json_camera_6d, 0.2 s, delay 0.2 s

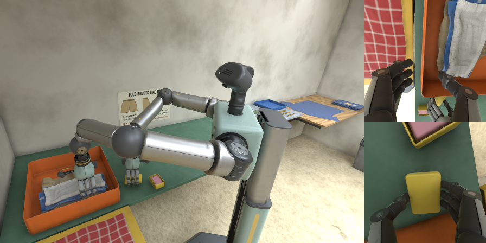R -285 327 1140, -7 91 41, 20 41 -89, 61, tips 0 -41 145, 23 38 147, 0 38 146, -23 38 147. L -430 296 885, -12 87 48, -52 -47 72, 53, tips 0 36 145, 23 -35 147, 0 -35 147, -23 -35 147. Base. Camera 830, 7 -91 -42
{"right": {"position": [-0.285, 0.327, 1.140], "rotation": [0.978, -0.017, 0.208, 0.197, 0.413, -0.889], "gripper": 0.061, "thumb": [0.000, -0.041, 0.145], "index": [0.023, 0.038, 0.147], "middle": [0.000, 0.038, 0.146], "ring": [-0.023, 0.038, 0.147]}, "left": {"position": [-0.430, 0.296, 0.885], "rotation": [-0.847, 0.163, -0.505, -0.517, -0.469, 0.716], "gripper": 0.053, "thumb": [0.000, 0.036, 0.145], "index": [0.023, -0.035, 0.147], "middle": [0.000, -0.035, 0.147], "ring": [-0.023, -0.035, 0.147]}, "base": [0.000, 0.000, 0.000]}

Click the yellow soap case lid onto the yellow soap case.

{"right": {"position": [-0.269, 0.304, 1.133], "rotation": [0.996, 0.041, 0.081, 0.057, 0.413, -0.909], "gripper": 0.046, "thumb": [0.000, -0.024, 0.143], "index": [0.023, 0.029, 0.146], "middle": [0.000, 0.029, 0.145], "ring": [-0.023, 0.029, 0.145]}, "left": {"position": [-0.430, 0.296, 0.884], "rotation": [-0.847, 0.162, -0.506, -0.517, -0.470, 0.716], "gripper": 0.054, "thumb": [0.000, 0.036, 0.145], "index": [0.023, -0.034, 0.147], "middle": [0.000, -0.035, 0.147], "ring": [-0.023, -0.034, 0.147]}, "base": [0.000, 0.000, 0.000]}
